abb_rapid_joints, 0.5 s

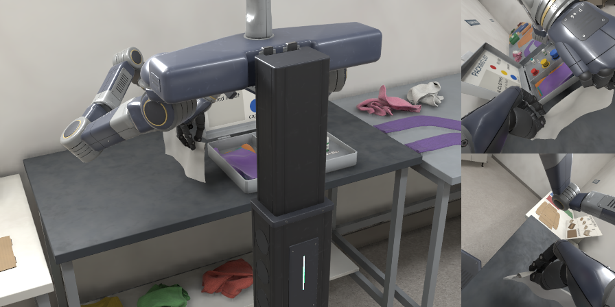R joints 15 50 -65 113 63 -86 -9, 313 73 174, 0 1 -100, 1 100 1, 0, tips 15 36 126, 26 48 125, 5 50 127, -10 43 56, -22 42 51. L joints 34 65 -63 87 88 -87 -45, 473 69 188, 0 -1 -100, 1 100 -1, 0, tips 17 -40 123, 23 -52 124, 3 -46 124, -10 -43 56, -22 -42 51. Torso joints 636. Base. Camera -1145 629 924, 81 -38 -45, -44 -90 -3
T_ROB_R: MoveAbsJ [15.4,49.9,-65.4,113.4,62.9,-86.0,-9.3], vmax, fine, tool0;
T_ROB_R: g_MoveTo 0.0;
T_ROB_R: Set_thumb [15.4,35.6,125.8];
T_ROB_R: Set_index [25.6,47.9,125.0];
T_ROB_R: Set_middle [5.5,49.7,126.9];
T_ROB_R: Set_ring [-9.9,42.6,56.0];
T_ROB_R: Set_little [-21.7,41.6,51.1];
T_ROB_L: MoveAbsJ [34.3,64.7,-63.3,87.4,88.5,-86.7,-44.8], vmax, fine, tool0;
T_ROB_L: g_MoveTo 0.0;
T_ROB_L: Set_thumb [16.6,-39.7,122.9];
T_ROB_L: Set_index [23.4,-52.5,123.8];
T_ROB_L: Set_middle [2.6,-45.7,124.4];
T_ROB_L: Set_ring [-10.4,-43.1,55.8];
T_ROB_L: Set_little [-22.1,-42.0,51.0];
Set_torso [636.4];
Set_base [0.0,0.0,0.0];

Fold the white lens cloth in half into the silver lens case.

T_ROB_R: MoveAbsJ [29.5,46.1,-66.8,120.1,67.5,-90.6,-16.1], vmax, fine, tool0;
T_ROB_R: Set_thumb [16.9,59.9,117.1];
T_ROB_R: Set_index [21.1,38.6,121.2];
T_ROB_R: Set_middle [4.7,38.3,120.7];
T_ROB_R: Set_ring [-10.4,42.1,56.5];
T_ROB_R: Set_little [-21.3,41.6,51.2];
T_ROB_L: MoveAbsJ [25.5,65.2,-63.7,86.0,85.1,-82.5,-38.6], vmax, fine, tool0;
T_ROB_L: Set_thumb [16.7,-53.4,117.0];
T_ROB_L: Set_index [22.3,-47.6,121.8];
T_ROB_L: Set_middle [5.2,-39.2,120.0];
T_ROB_L: Set_ring [-10.6,-43.4,55.5];
T_ROB_L: Set_little [-21.4,-41.3,50.7];
Set_torso [635.3];
Set_base [0.0,0.1,0.0];
